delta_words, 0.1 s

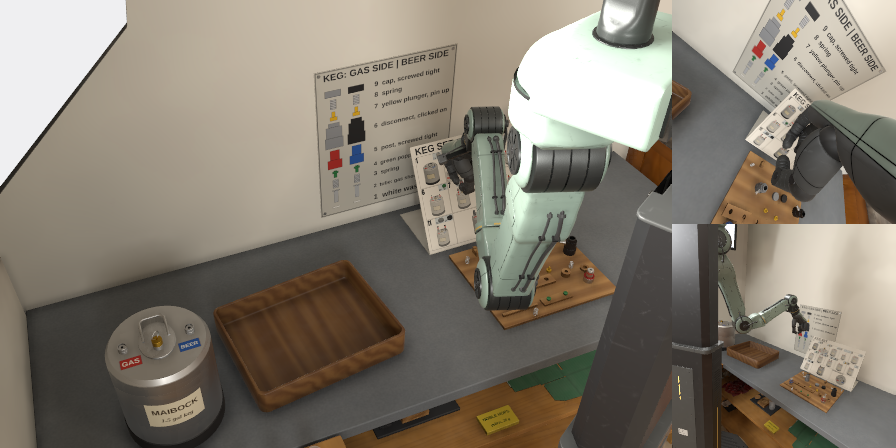R 268 1036 1374, 17 98 -3, -29 8 95, 5, tips 22 39 128, 24 73 130, 8 53 89, -13 48 80. Base. Camera 2115, -2 64 77, 100 3 0

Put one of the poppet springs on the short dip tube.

R right 45 away 29 tipaway 1 cw 6 tipleft 1 close 1t500500500i500500501m500500501r500500500 B500500500
